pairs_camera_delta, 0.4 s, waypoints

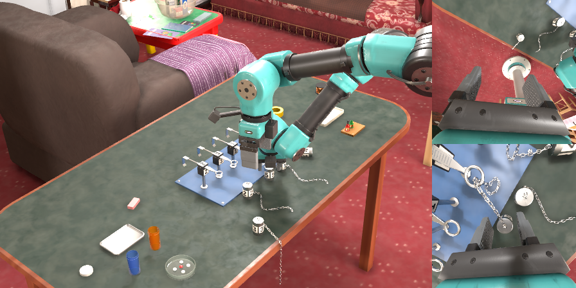R 164 61 1902, 4 53 85, 100 -2 -4, 46. L 98 22 1481, 5 84 54, 41 -51 76, 80. Camera 1140, -4 -84 -54

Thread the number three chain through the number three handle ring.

R: position x=+0 y=-67 z=-36 grip=+40 | L: position x=+3 y=+20 z=+26 rotation rx=-0.5 ry=+20.8 rz=+11.1 grip=-34
